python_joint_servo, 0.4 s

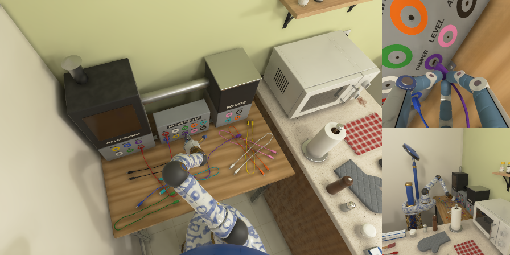R joints -37 54 -41 124 -21 -42 -133, 619 9 60, 77 0 -64, -64 0 -77, 6, tips 0 -16 147, 9 3 147, -7 3 146. Torso joints 588. Base. Camera 9 180 1335, 47 -15 -87, -32 -95 -1
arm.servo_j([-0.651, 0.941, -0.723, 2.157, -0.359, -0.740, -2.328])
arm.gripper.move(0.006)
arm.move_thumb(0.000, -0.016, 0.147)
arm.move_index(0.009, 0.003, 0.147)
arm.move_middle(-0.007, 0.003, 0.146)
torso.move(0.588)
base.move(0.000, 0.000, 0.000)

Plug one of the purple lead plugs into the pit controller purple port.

arm.servo_j([-0.654, 0.956, -0.720, 2.124, -0.351, -0.712, -2.321])
arm.gripper.move(0.000)
arm.move_index(-0.003, 0.003, 0.142)
arm.move_middle(0.003, 0.002, 0.141)
